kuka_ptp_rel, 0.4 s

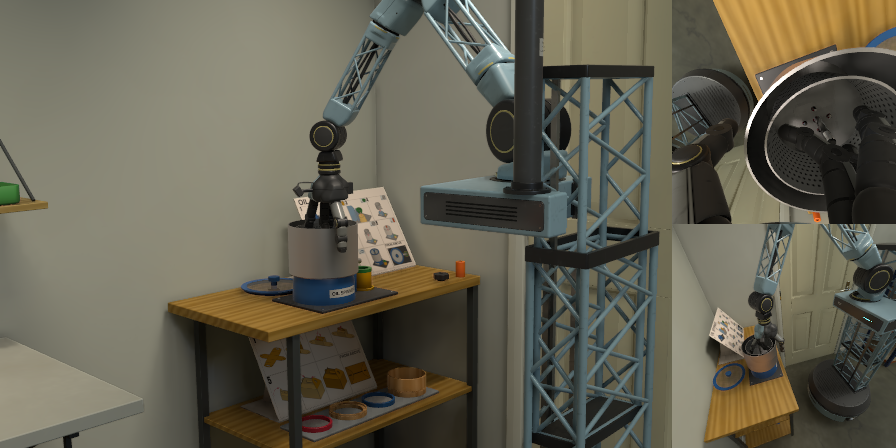R joints 18 40 22 115 -29 31 50, 652 0 179, 0 0 -100, 91 -42 0, 54, tips 0 -75 176, 30 98 175, 0 2 172, -30 97 175. Torso joints 639. Camera -914 1640 569, 68 -72 -15, -73 -68 -2

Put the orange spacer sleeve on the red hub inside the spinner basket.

PTP_REL {A1 0.62, A2 -1.17, A3 0.70, A4 0.22, A5 0.72, A6 0.95, A7 -0.65}
GRIP(54.8)
